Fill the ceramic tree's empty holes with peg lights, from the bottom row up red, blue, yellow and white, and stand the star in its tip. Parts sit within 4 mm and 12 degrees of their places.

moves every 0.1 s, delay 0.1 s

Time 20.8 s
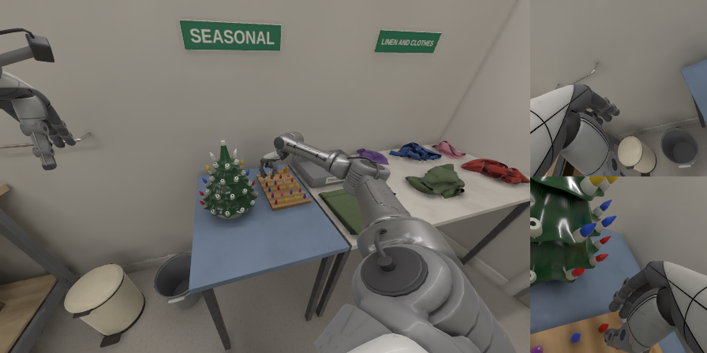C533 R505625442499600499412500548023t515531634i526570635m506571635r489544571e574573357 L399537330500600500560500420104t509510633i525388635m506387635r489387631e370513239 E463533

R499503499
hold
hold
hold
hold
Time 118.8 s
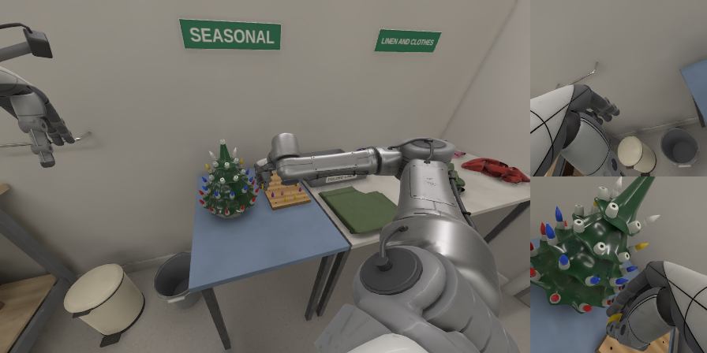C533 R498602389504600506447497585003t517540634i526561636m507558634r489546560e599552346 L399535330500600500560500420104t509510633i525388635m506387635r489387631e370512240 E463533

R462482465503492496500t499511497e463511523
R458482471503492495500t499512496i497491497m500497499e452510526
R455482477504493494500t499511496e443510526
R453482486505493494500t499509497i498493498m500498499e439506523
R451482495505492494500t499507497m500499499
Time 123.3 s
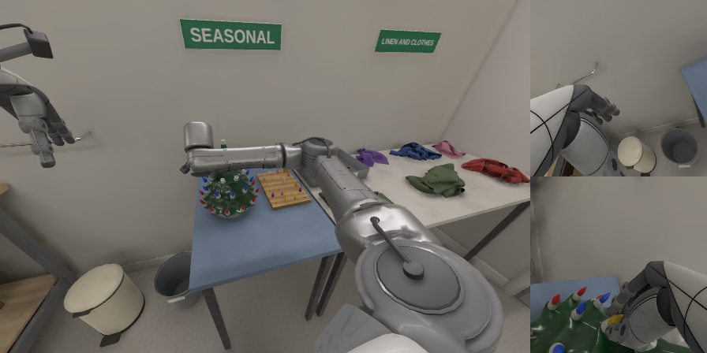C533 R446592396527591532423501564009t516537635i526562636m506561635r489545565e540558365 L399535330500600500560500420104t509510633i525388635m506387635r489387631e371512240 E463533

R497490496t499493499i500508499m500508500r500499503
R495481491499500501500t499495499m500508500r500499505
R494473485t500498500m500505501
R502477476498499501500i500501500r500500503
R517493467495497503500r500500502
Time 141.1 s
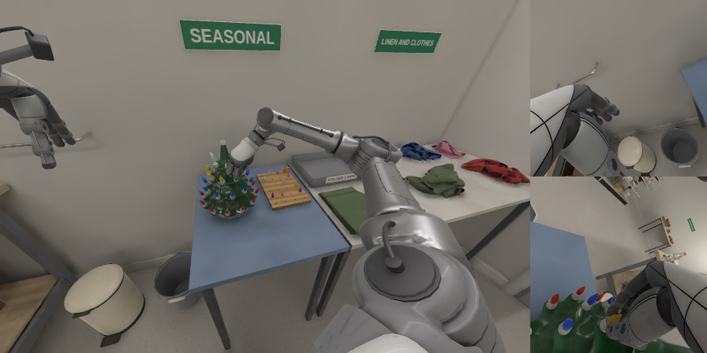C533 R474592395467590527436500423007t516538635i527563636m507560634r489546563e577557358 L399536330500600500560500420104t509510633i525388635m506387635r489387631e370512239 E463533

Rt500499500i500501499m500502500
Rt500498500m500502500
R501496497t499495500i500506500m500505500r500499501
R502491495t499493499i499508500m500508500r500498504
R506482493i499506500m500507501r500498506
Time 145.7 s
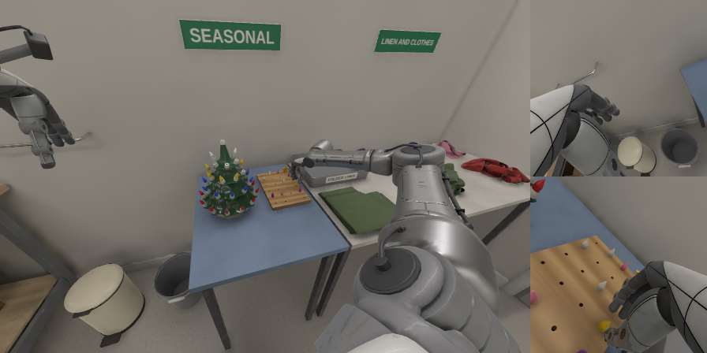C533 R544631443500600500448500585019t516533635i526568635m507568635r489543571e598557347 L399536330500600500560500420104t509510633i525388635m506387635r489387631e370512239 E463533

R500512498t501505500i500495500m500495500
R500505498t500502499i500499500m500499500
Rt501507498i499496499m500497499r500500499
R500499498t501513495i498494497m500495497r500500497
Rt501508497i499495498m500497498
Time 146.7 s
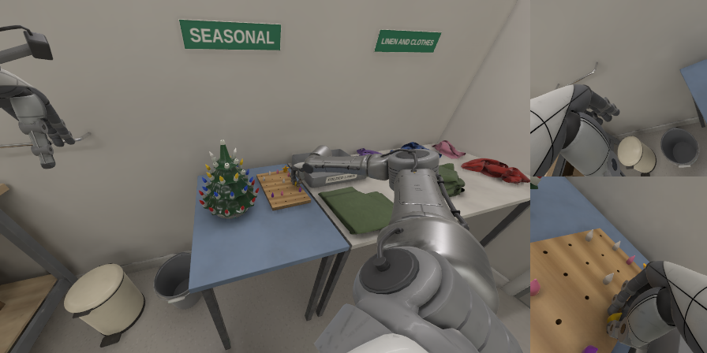C533 R544636443500600500448500585004t517541634i526564635m507560634r489543566e598560347 L399536330500600500560500420104t509510633i525388635m506387635r489387631e370512239 E463533

R495459495500501501500t500510497r500501497e503478497
R486458487500505502500t500510497i498491497m500497499r500501497
R476461479501510503500t500510497i498492497
R469466475501512505500t500510497i498491497r500501498
R466471473500513507500t500511496
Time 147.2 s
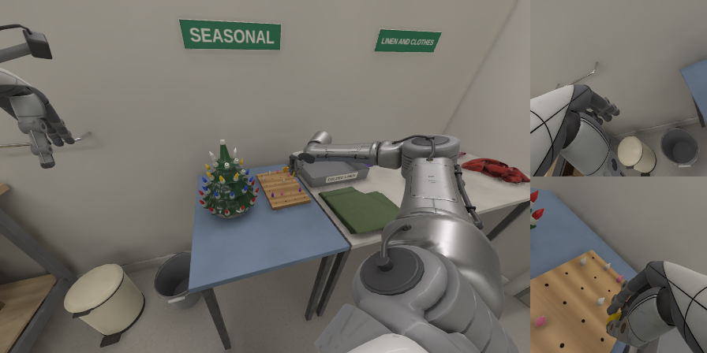C533 R538617438497600501455498589004t517541634i526563636m507559634r489545562e602548344 L399536330500600500560500420104t509510633i525388635m506387635r489387631e370512239 E463533

R464473472500514509500t500512496i498491497m499497499r500502499
R463474472500514509500t500512496
R463473473499514510500t500511497
R462472474499514511500t500510497m500499500
R462473475498514511500t500509497i498493498m501500500
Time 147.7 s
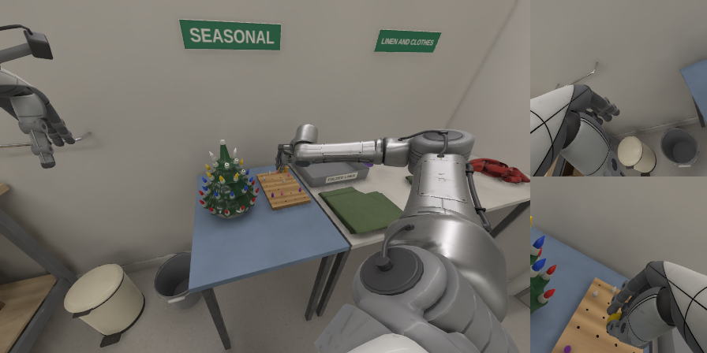C533 R517602424482598504480492598002t517542634i526563636m506557634r489547560e603545343 L399536330500600500560500420104t509510633i525388635m506387635r489387631e370512239 E463533

R462474476498514511500t499507497m501501500
R461473477498513511500t499505498i498494498m500502500
R461474478497513511500t499503499i499494498r500499501e479508516
R462479480497512511500t499505499i498492498r500499502e476510517
R466487483498509510500t500510497i498490497m500499500
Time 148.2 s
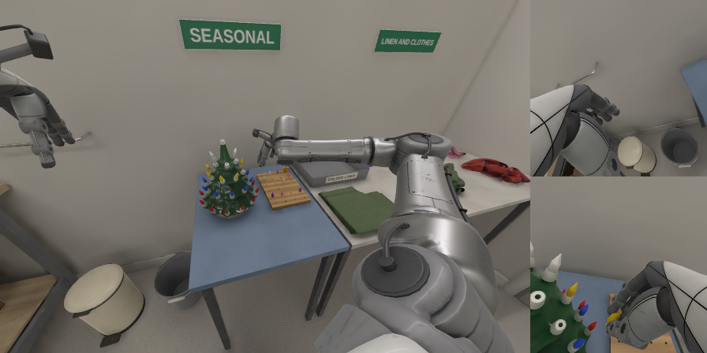C533 R495588412464593508509494599004t517541634i526564636m506558634r489546560e595549349 L399536330500600500560500420104t509510633i525388635m506387635r489387631e370512240 E463533

R477498489498506506500t500513496m500497499r499500500
R487507495t500511496i499492497m500498499
R494506498t499509497i499493497m500499500r500501499
Rt499506498i499494498m500501501
Rt499505499
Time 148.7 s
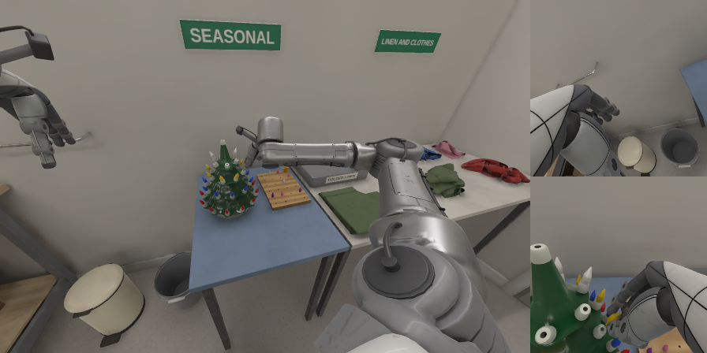C533 R484587407456589510519498598003t517542634i527563636m506558634r489546561e588555354 L399536330500600500560500420104t509510633i525388635m506387635r489387631e370512239 E463533

Rt499505498
Rt499504499i498494498r500499501
R499501498t499503499i498495498m501501500r500499502
R498504498t499503499r500499503
R497506498t499504499i499496499m500502501r500499503
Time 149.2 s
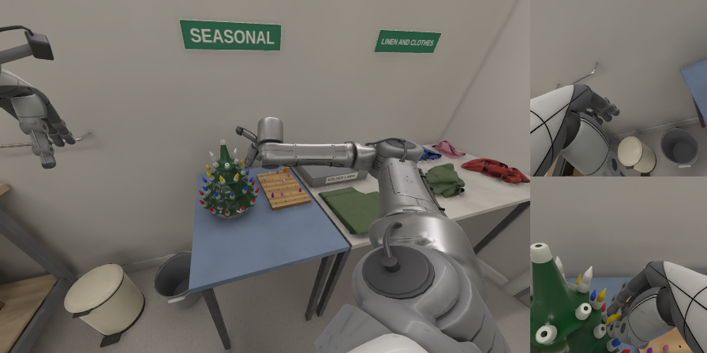C533 R484587407456589510519498598004t517540634i526563636m506559634r489546562e587555354 L399536330500600500560500420104t509510633i525388635m506387635r489387631e370512240 E463533

R497506498t499506498i499494498
R497506499t499505498m500501500
R497505499t499505499m500499500
Rt499505499i499495499r500500499
Rt499509497i499494498m500498499
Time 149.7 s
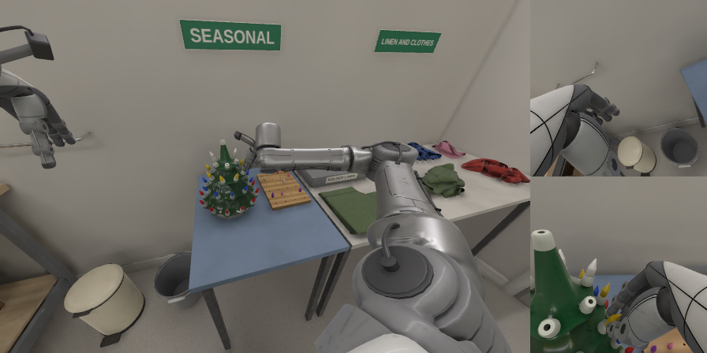C533 R482591407456589510519499598005t517540634i526562635m507560635r489545565e586558354 L399536330500600500560500420104t509510633i525388635m506387635r489387631e370512240 E463533

Rt499509497r500501498
Rt499506498i499495498m500499499r500501498
Rt499504499i499496499m501500500r500500499
R499502499t499505499i499495499
R498504499t499504499i499496499m500499500
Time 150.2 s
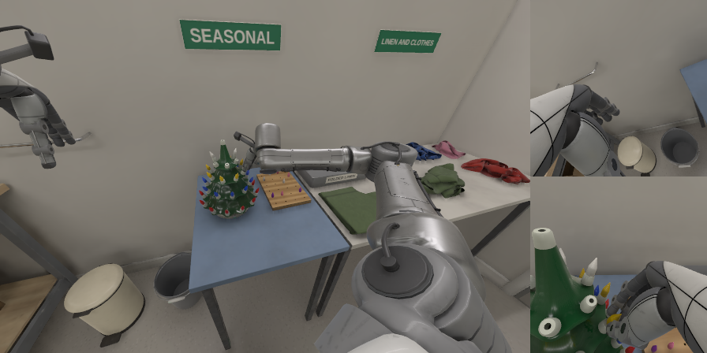C533 R482591407456589510519498598005t517540634i526563636m507560635r489545562e586558354 L399536330500600500560500420104t509510633i525388635m506387635r489387631e370512240 E463533

R498503498t500502499i500499499
R499501498t500500499i500501500m499500500r500501500
Rt500499500m500501500
R499500499i500501500m500502500
Rt500499500
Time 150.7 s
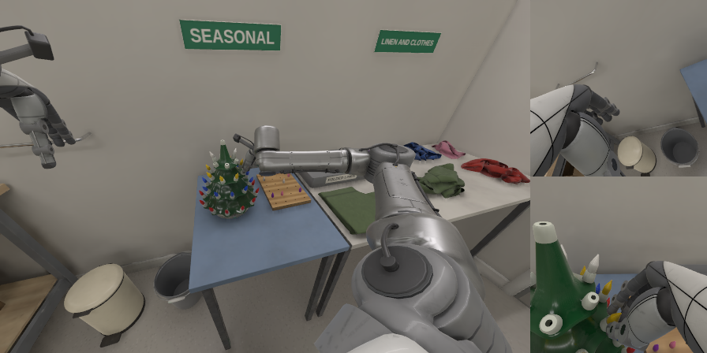C533 R481593407456589510519498598007t517539634i527564636m507560635r489546563e585559355 L399536330500600500560500420104t509510633i525388635m506387635r489387631e370512240 E463533

R500498499t500497500i500503500m500504500
R503493498t499493500i499506500m500507500r500499502
R506487498t499493500m500508500r500498505
R510479499r500499506
R516474501501499499500r500499505
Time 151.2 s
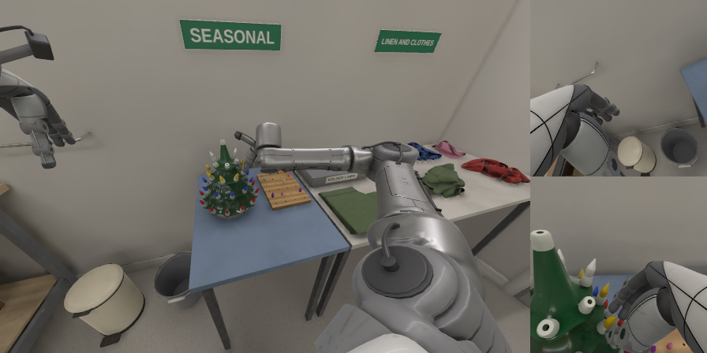C533 R483590407456589510518498598021t516532634i526570636m507568635r489544566e587557354 L399536330500600500560500420104t509510633i525388635m506387635r489387631e370512239 E463533

R522487512502494495500r500499504
R524506522503490492500
R520519528503488491500
R514524529503487490500e498503501
R509526529503487489500
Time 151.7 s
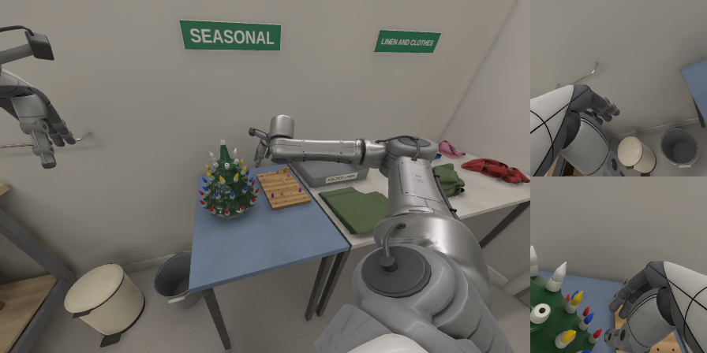C533 R494591418466594507502493600023t515531634i526570636m507570635r489543571e593552351 L399536330500600500560500420104t509510633i525388635m506387635r489387631e370512240 E463533

R506525529503487490500
R504526529502486490500
R504525531502486490500
R504526532502486491500
R503526533501486491500
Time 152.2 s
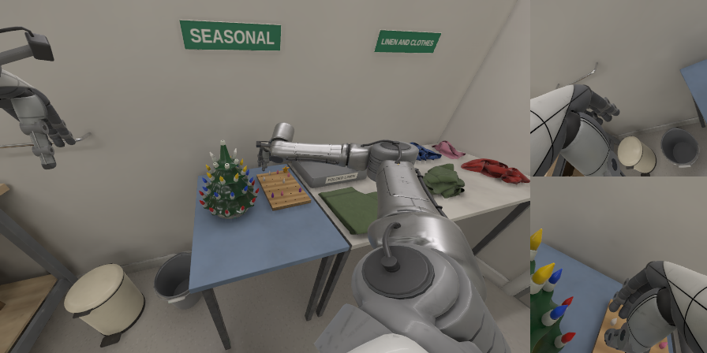C533 R499606435484599503474493596023t515531634i526570636m507570635r489543571e587557354 L399536330500600500560500420104t509510633i525388635m506387635r489387631e370512239 E463533

R502526535500486491500
R501527534500486492500
R500527529501488493500
R500526523501491494500
R500519513501495497500
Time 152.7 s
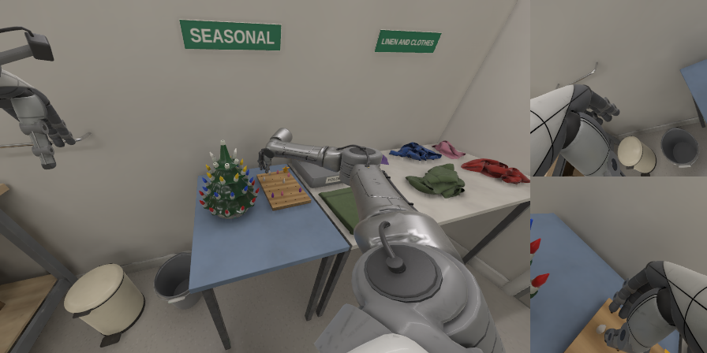C533 R501622453498600500450499587023t515531634i526570636m507570635r489543571e570564360 L399536330500600500560500420104t509510633i525388635m506387635r489387631e370512239 E463533

R500513503501498499500
R499506498
R499501498
hold
hold
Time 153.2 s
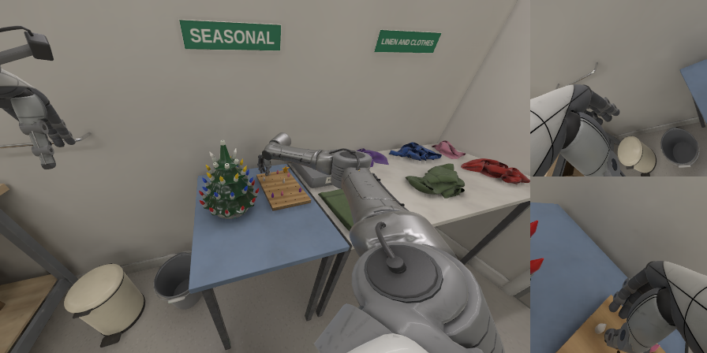C533 R501627456500600500447500585023t515531634i526570636m507570635r489543571e565567361 L399536330500600500560500420104t509510633i525388635m506387635r489387631e370512239 E463533

R500504499
R500510498t500502500i500497500m500499501
R500516498t501505500i500494499m500496500
R499518498i500494499
R499516498t501504500i500494500m500495500
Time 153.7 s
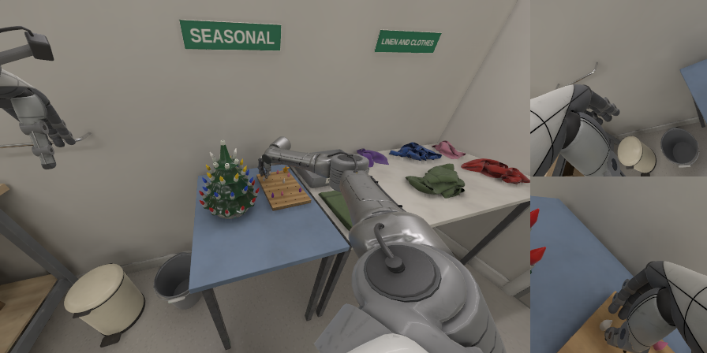C533 R501633456500600500447500585017t516534634i526566635m507568635r489543571e564570361 L399536330500600500560500420104t509510633i525388635m506387635r489387631e370512239 E463533

R501512498500500499500t501504500m500495500
R500505498t501504500i500497500
Rt500500499m500500499
Rt500504498i499497499m500499499r500500499
Rt500506498i499496499m500498499r500500497
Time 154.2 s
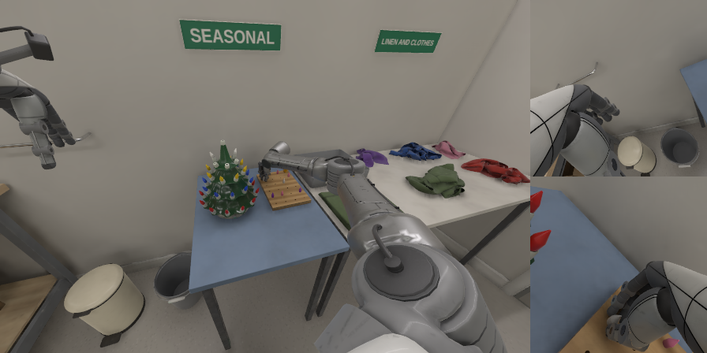C533 R501638456500600500447500585009t516537634i526562636m507563635r489543571e562573361 L399536330500600500560500420104t509510633i525388635m506387635r489387631e370512239 E463533

Rt500506499
Rt500505499r500500497
R500493498t500506499i499494498m500499500r500500497e496495502
R500485498t500506498m500498500r500500497
R500472497t500507498r500500497
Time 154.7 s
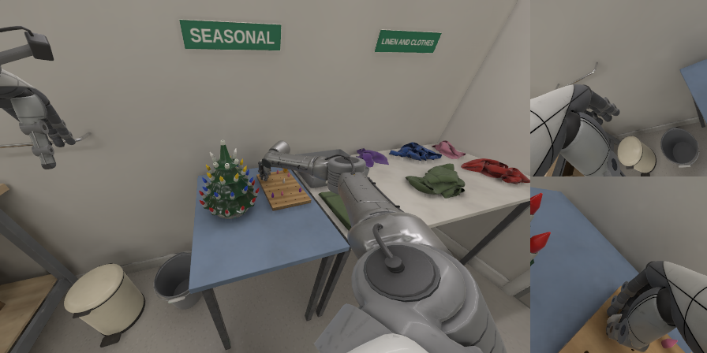C533 R501636456500600500447500585006t517539634i526562636m507560634r489543566e563572361 L399536330500600500560500420104t509510633i525388635m506387635r489387631e370512239 E463533

R501463493t500507498i499493498m500498499r500501497
R501460481500498500500t500509498i498492498m500498499r500501497
R501463469500496500500t500511496i498491497m500497498r500501497
R502469459500496500500t501513496m499497499r500501498
R502475454500495500500t501513495i498490496m499496498
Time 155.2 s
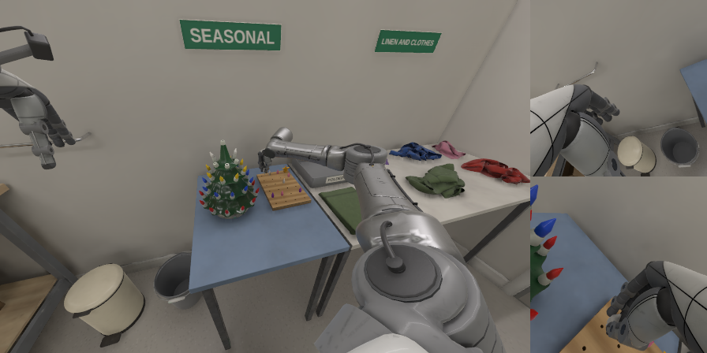C533 R501618447500600501445499583004t517540634i526562636m507559634r489545562e573562360 L399536330500600500560500420104t509510633i525388635m506387635r489387631e370512239 E463533

R502478452500495499500t501514495r500502499
R501479452500495499500t501514495i497489496e526480488 Le500502502
R500479452500494499500t500514495i497488495e524480487
R500478452500494499500t500514495e521480487
R499478452501495498500t500514495m500498500
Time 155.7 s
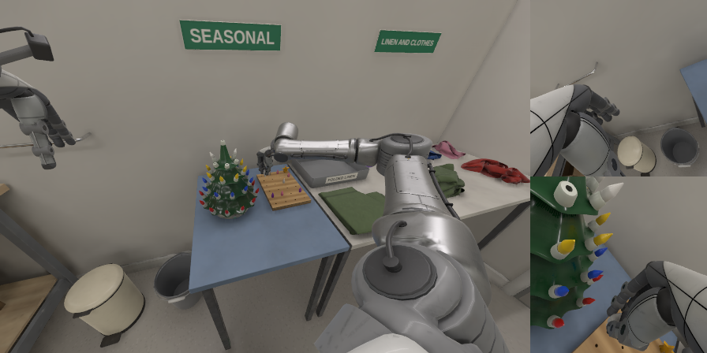C533 R502606421502600504437498577002t517541633i526562636m506557633r489547560e591551352 L399536330500600500560500420104t509510633i525388635m506387635r489387631e370512239 E463533

R496477452501494498500t500514495
R492477453502494498500t500514495
R488476454503494497500t500514495
R482476457503494496500t500514495m500499499
R476476460503494496500t500513496
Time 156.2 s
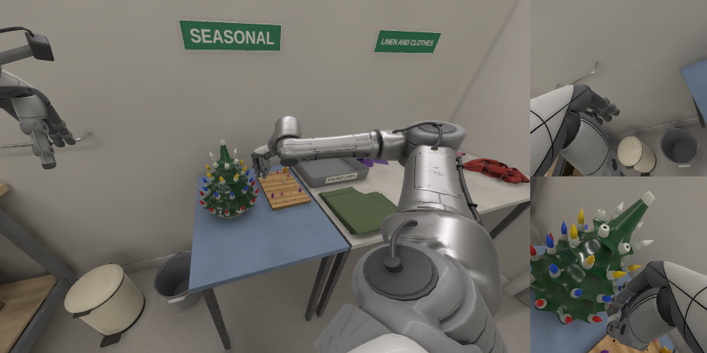C533 R498593397506599510429497570002t517541633i526562636m506557633r489547560e598542346 L399536330500600500560500420104t509510633i525388635m506387635r489387631e370512240 E463533

R469475465504494496500t500513496
R464475471505494495500t499513496
R459476478506494494500t499514495
R456477487506494494500t499513495e449503525
R455478498506495494500t499512496i498489496m501500500e446500522
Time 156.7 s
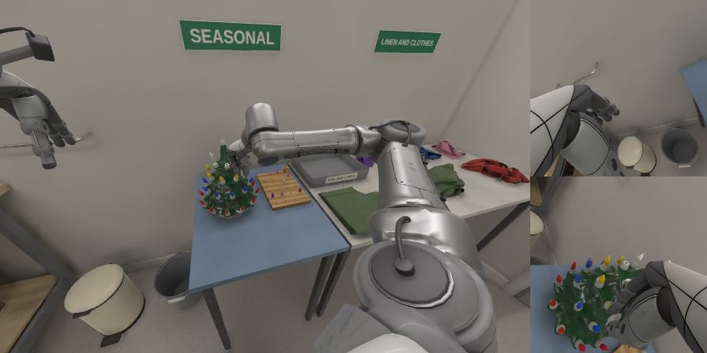C533 R479580382513597521421498562002t517541634i526562636m506557633r489547560e584543355 L399536330500600500560500420104t509510633i525388635m506387635r489387631e370512240 E463533

R455479507506495495500t499511496e445500518
R457482515506495495500t499511496e448501514
R459484520507496495500t499511496e451500510
R464490522506497496500t499511496e457498506
R472496521505498497500t499511496e467500503
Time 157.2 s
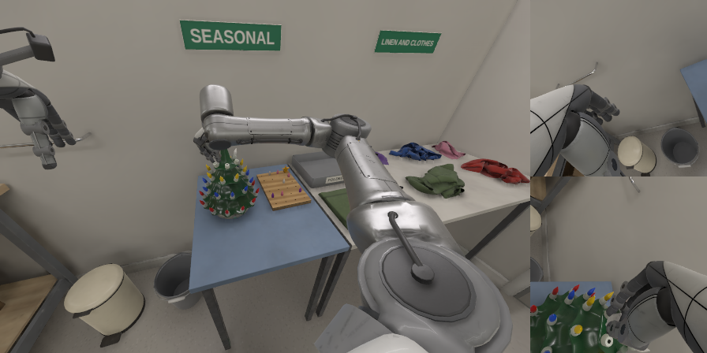C533 R456571390521592532416500555003t517541634i527562636m507558633r489547560e556542364 L399536330500600500560500420104t509510633i525388635m506387635r489387631e370512240 E463533

R485503515504498498500t499511496e481505502
R496508509t499511496
R502506504t499512496i497488496
Rt499512496
Rt499513496
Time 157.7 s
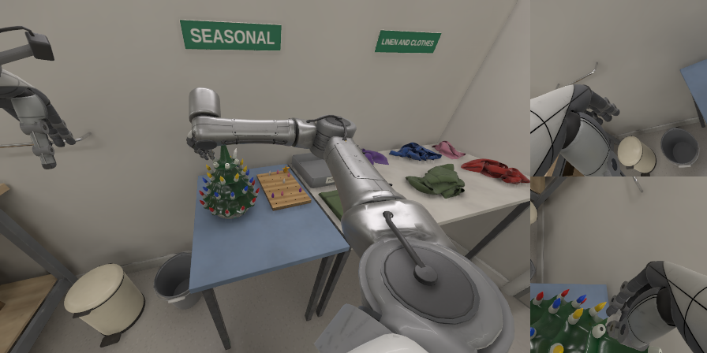C533 R450573396523590536415501553003t517541634i527561636m507558633r489547560e547543365 L399536330500600500560500420104t509510633i525388635m506387635r489387631e370512239 E463533

Rt499512496
R500500499t499510496i497490496
R501502500t498509497i497491497m500500501
R502505501499500501500t498508498m500501501
R503506502t498509498i497490497
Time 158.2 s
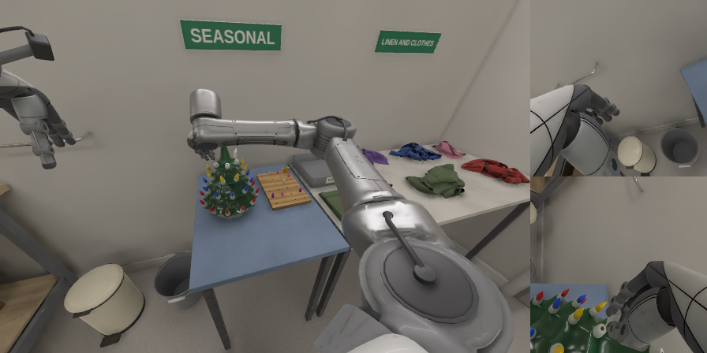C533 R450573397523590536415500553003t517540634i527561636m507558634r489547560e548544365 L399536330500600500560500420104t509510633i525388635m506387635r489387631e371512240 E463533

R503507502t498508497i497491496
R503506501t498506498i497492497m500502501
R502505500t498504499i498494498
R501502500t498504499r500499502
Rt498505498m500501500
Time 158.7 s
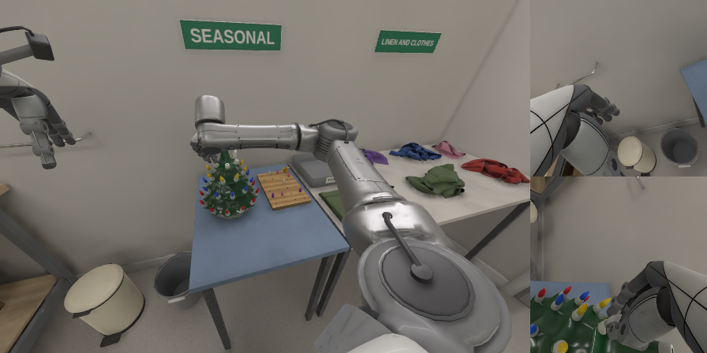C533 R452577398523591536415500553005t517539634i526561636m507559635r489547560e550546365 L399536330500600500560500420104t509510633i525388635m506387635r489387631e370512240 E463533

Rt498505499
Rt499504499i499495498r500499502
Rt499506498i499494498m500499500
R501502499t499506498i499495498r500500501
R502504500t500504499i499497499
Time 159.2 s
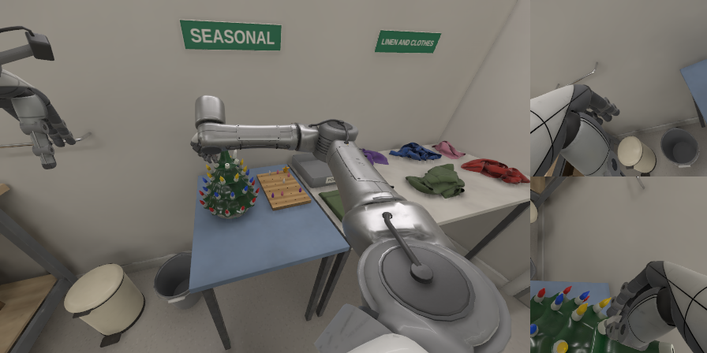C533 R452578398522591536415500553005t517539634i526561636m507560635r489545564e550546365 L399536330500600500560500420104t509510633i525388635m506387635r489387631e370512240 E463533

R501503500t500501500i499499500
R501501500t500499500i499500500m500501500
Ri500501500
Rt500499500m500502500
Rt500499500i500501500m500502500
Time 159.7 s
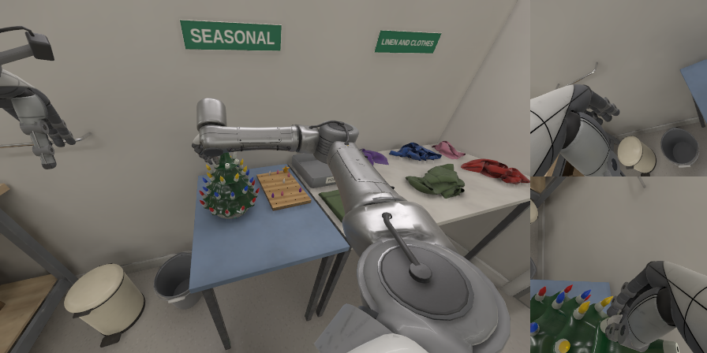C533 R452579399522591536415500553008t516537634i526562636m507560635r489545564e550547365 L399536330500600500560500420104t509510633i525388635m506387635r489387631e370512240 E463533

R500498499t499496500i500503500m500504500
R498493497t499494500i500507499m500507500r500499502
R497487493i500507500m500508501r500498505
R496478488i500505500r500499505
R499473483499500501500i500502500r500499505
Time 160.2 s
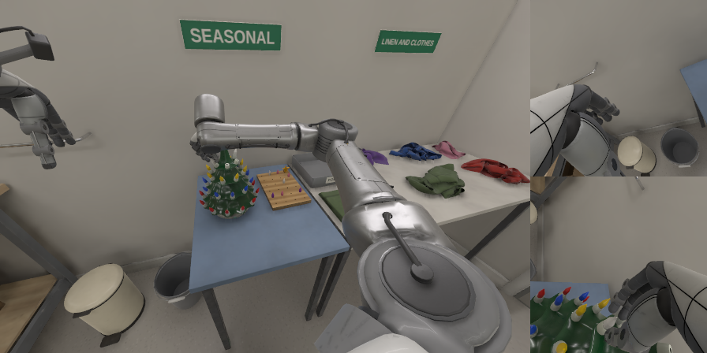C533 R451575397522591536415500553021t515531635i526569636m507569635r489544567e549546365 L399536330500600500560500420104t509510633i525388635m506387635r489387631e370512239 E463533

R515484477496500503500m500501500
R533502473494500503500
R542513475493499504500r500500501e546500492
R545516478492499504500e551502489
R546518484491500504500e552503485
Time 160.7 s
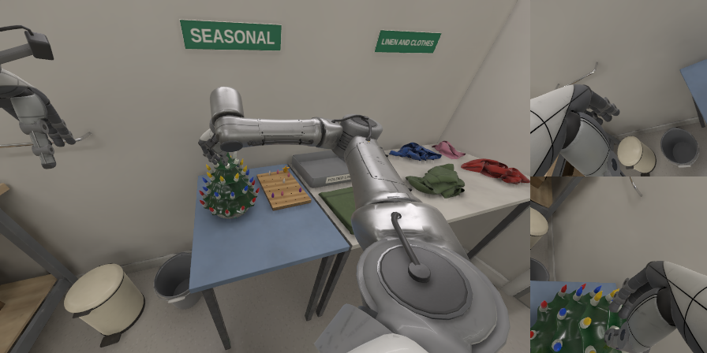C533 R464573385516595528415499552023t515531635i526570636m507570635r489543571e562542362 L399536330500600500560500420104t509510633i525388635m506387635r489387631e370512240 E463533

R545521490491500504500e554498480
R545523500492499504500
R544523511492499504500
R540524521492499504500
R536523528494500504500
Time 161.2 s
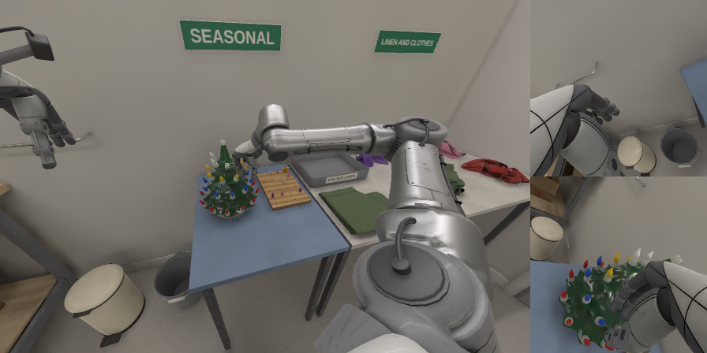C533 R488586385508599514414500551023t515531635i526570636m507570635r489543571e591541351 L399536330500600500560500420104t509510633i525388635m506387635r489387631e370512240 E463533

R531523532495500503500
R528522535495499502500
R525522537496499502500
R523521539498500502500
R522520540498500502500
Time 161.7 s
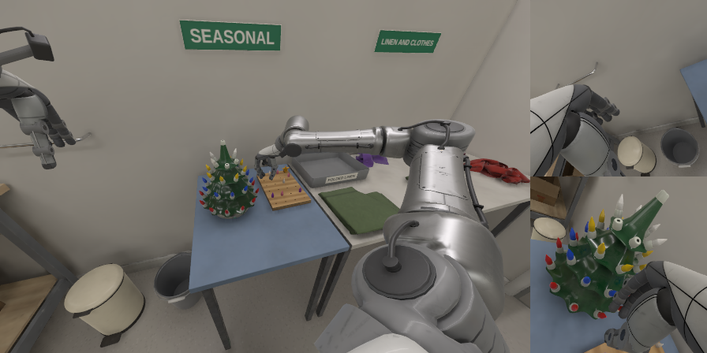C533 R504599404503600504413500550023t515531635i526570636m507570635r489543571e600541344 L399536330500600500560500420104t509510633i525388635m506387635r489387631e370512240 E463533

R521520539498499501500
R521520540
R521519540500500500500
R521518540500500500500e481516514
R521518541500499500500
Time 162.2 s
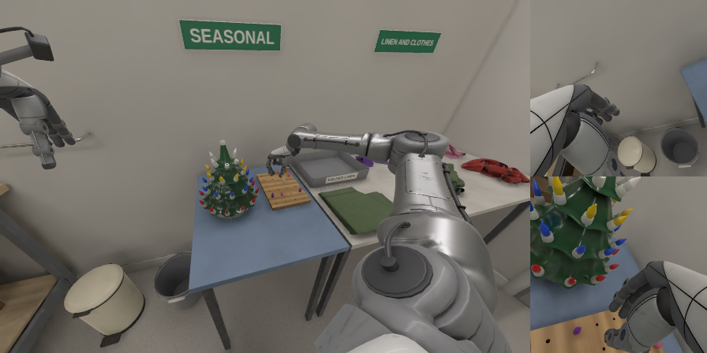C533 R516611427500600500413500549023t515531635i526570636m507570635r489543571e596548348 L399536330500600500560500420104t509510633i525388635m506387635r489387631e370512239 E463533

R520517542
R520518540
R517519535501500500500
R513520527
R508517515501500499500
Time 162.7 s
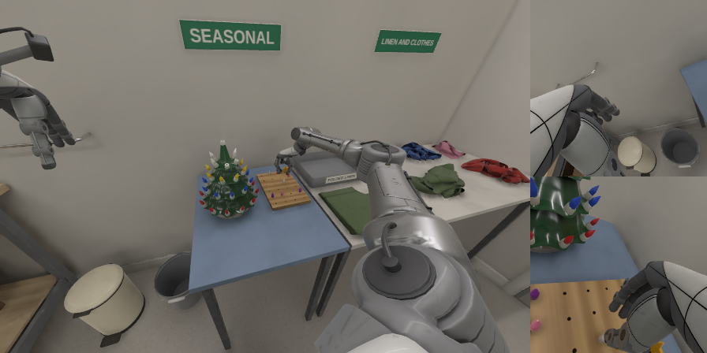C533 R527622449499600499412499548023t515531635i526570636m507570635r489543571e581560356 L399536330500600500560500420104t509510633i525388635m506387635r489387631e370512239 E463533

R503512505
R501505500
hold
hold
hold
R499504499
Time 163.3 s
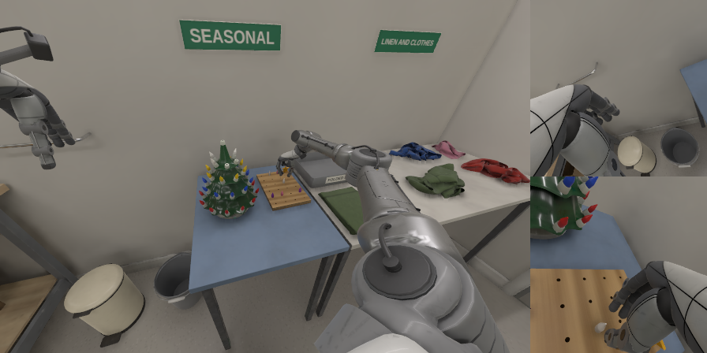C533 R528627452500600500412500548023t515531635i526570636m507570635r489543571e575564359 L399536330500600500560500420104t509510633i525388635m506387635r489387631e370512239 E463533

R499510498t500503500i500498500m500498500
R500515498t501506500i500495500m500495500
R500518498i500495500m500495500
R500516498t501505500i500494500m500495500
R500512498t501505500i500495500m500495500
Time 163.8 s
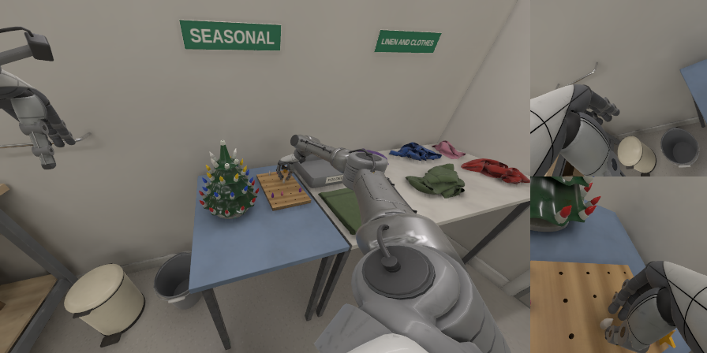C533 R528634452500600500412500548015t516536635i526566636m507566636r489543571e573568359 L399536330500600500560500420104t509510633i525388635m506387635r489387631e370512239 E463533

Rt500505499i499497499m500497499
Rt501511497i499495498m500495498r500500497
R500499498t501516494i498492497m499494497
Rt501515494i498491497r500500497
Rt501514495i498489496m500496498r500500497
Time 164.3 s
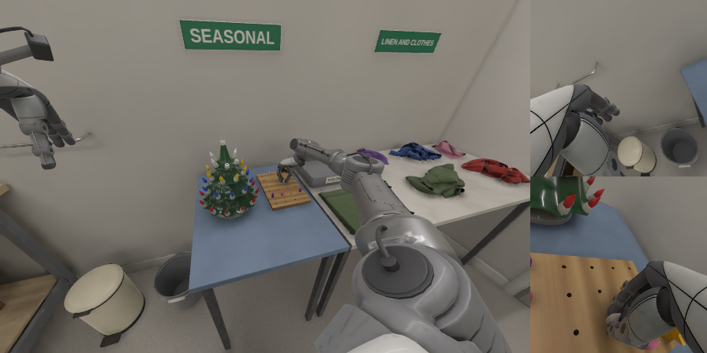C533 R528638452500600500412500548004t517541634i526564636m507559634r489543569e572570359 L399536330500600500560500420104t509510633i525388635m506387635r489387631e370512239 E463533

R500497498t500512496i498488496r500500497
R500493498t500512496r500500497
R499485498t500512496r500501497
R499473496500499500500t500512496i497487496m500499500r500501497e501486503
R498462493500498500500t500512496r500501497
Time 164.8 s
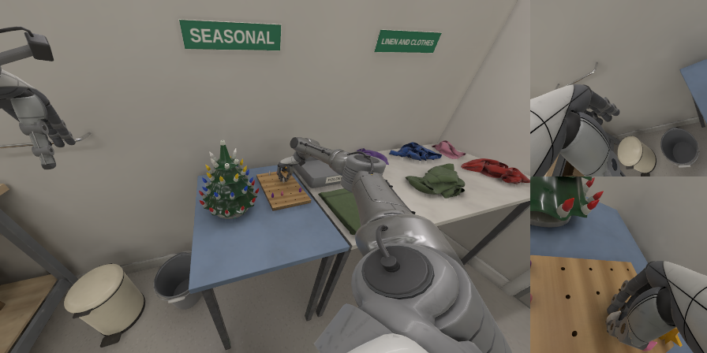C533 R528635452500600500412500548001t517542633i526564636m507555632r489544564e573569358 L399536330500600500560500420104t509510633i525388635m506387635r489387631e370512239 E463533

R493458484500496500500t500512496
R487461474501493500500t500511496i498489496r500501498
R482467466501490501500t500510497i498490497m500501501
R479472461501488501500t500508498i498491497m500502501r500502499
R478474459501487501500t499507498i498492497e515485493
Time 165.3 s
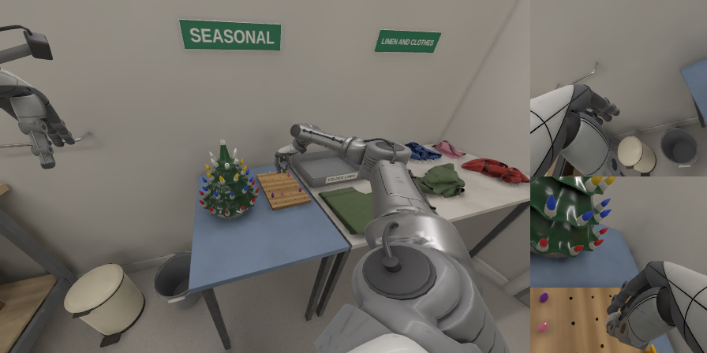C533 R523615442500600502408500538001t517542634i526564636m507555632r489545561e584557355 L399536330500600500560500420104t509510633i525388635m506387635r489387631e370512239 E463533

R478474459502486502500t499505498m500502501e513484493
R478474460502486502500t499504499i499494498m500502501
R477474460503487502500t499503499m500503501r500499501
R476473461504486502500t499506498i499493498m500501500
R476472462504485502500t500507498
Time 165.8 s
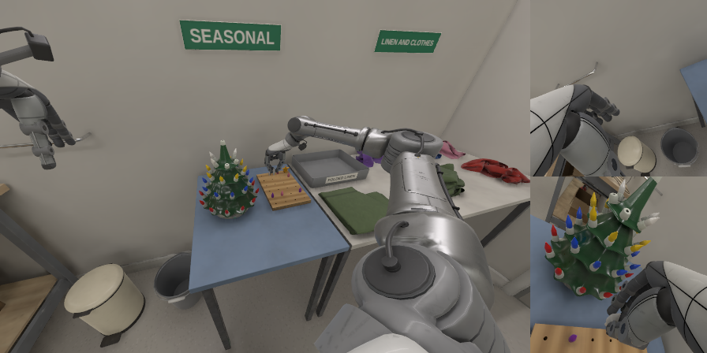C533 R511602421497600507401496514005t517540634i526563636m507558634r489547561e594548350 L399536330500600500560500420104t509510633i525388635m506387635r489387631e370512239 E463533

R476472463505485502500t500508498i498493498m500499500
R475471463507485502500t500510497i498492497m500498499r500501499
R475470465508485501500t500509497m500499500
R473470467508485502500t500508498i499492498e494493503
R469471471509485502500t499507498i499493498
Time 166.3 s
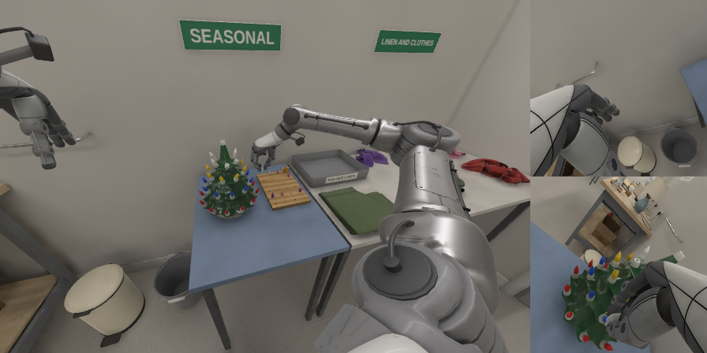C533 R497587402492598518401495485003t517541634i526563636m507557633r489547560e596542347 L399536330500600500560500420104t509510633i525388635m506387635r489387631e370512240 E463533

R466472476510486502500t499506498
R461474484510487501500t499504499i498494498m500501501r500499501
R458477491510489501500t499503499i498495498m500502501r500499502
R459484497508490501500t499503499r500499503
R465492500507492501500t500503499i499496499m500502501r500499504
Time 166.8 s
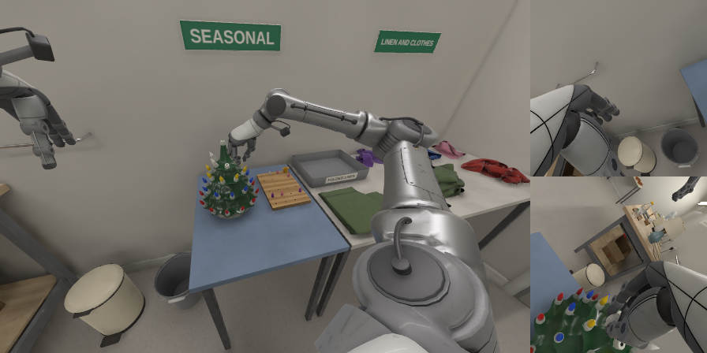C533 R477573392484593533408498460005t517539635i526563636m507558634r489546561e586543354 L399536330500600500560500420104t509510633i525388635m506387635r489387631e370512240 E463533

R478500502505496501500t500503499r500499504
R490506503502498501500t500505499
R497505501t500505499
Rt500504499
R500499498501500500500t500503499
